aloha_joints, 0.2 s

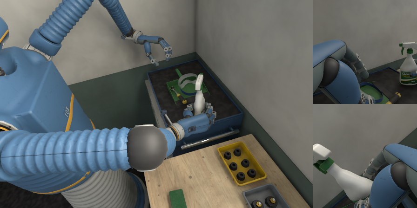R joints 93 17 36 98 155 -63 -137, 791 9 106, 47 84 -27, 88 -48 4, 50, tips 27 33 198, 37 109 200, 7 109 200, -22 107 194. L joints 125 8 -36 104 -74 81 64, 680 387 229, 16 -58 -80, -91 23 -35, 54, tips 26 -35 198, 37 -115 199, 7 -115 200, -22 -115 194. Torso joints 457. Camera 493 -647 849, 6 72 -69, 96 -23 -15
[2.185, 0.140, -0.626, 1.820, -1.288, 1.413, 1.118, 0.35, 0.026, -0.035, 0.198, 0.037, -0.115, 0.199, 0.007, -0.115, 0.200, -0.022, -0.115, 0.194, 1.624, 0.299, 0.627, 1.705, 2.707, -1.106, -2.385, 0.33, 0.027, 0.033, 0.198, 0.037, 0.109, 0.200, 0.007, 0.109, 0.200, -0.022, 0.107, 0.194, 0.457]

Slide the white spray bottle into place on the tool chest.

[2.185, 0.140, -0.626, 1.820, -1.288, 1.414, 1.118, 0.36, 0.026, -0.035, 0.198, 0.037, -0.115, 0.200, 0.007, -0.115, 0.200, -0.022, -0.115, 0.194, 1.566, 0.277, 0.651, 1.596, 2.614, -1.051, -2.281, 0.23, 0.029, 0.061, 0.192, 0.037, 0.093, 0.196, 0.007, 0.099, 0.197, -0.022, 0.102, 0.192, 0.457]
